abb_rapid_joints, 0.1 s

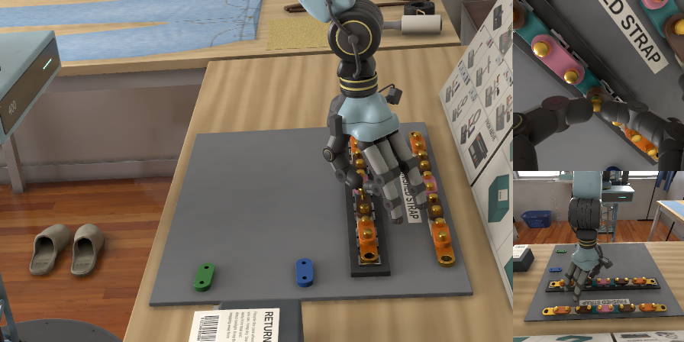R joints 3 47 -4 98 2 34 37, 756 -74 817, 2 -3 -100, 71 -70 3, 6, tips 0 -18 158, 30 96 176, 0 12 160, -30 94 176. Torso joints 496. Camera 714 -1305 1512, -10 88 -47, 99 6 -9
MoveAbsJ [2.9,46.9,-3.6,98.0,2.2,34.1,37.4], vmax, fine, tool0;
g_MoveTo 6.2;
Set_thumb [0.0,-17.5,158.0];
Set_index [30.3,95.8,176.2];
Set_middle [0.0,12.0,159.9];
Set_ring [-30.3,94.3,176.4];
Set_torso [495.9];

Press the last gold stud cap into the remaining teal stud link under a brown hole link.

MoveAbsJ [2.9,47.5,-3.6,98.0,2.3,33.5,37.4], vmax, fine, tool0;
g_MoveTo 0.0;
Set_thumb [0.0,-3.0,149.3];
Set_index [30.3,95.7,176.3];
Set_middle [0.0,-10.8,144.8];
Set_ring [-30.3,94.2,176.5];
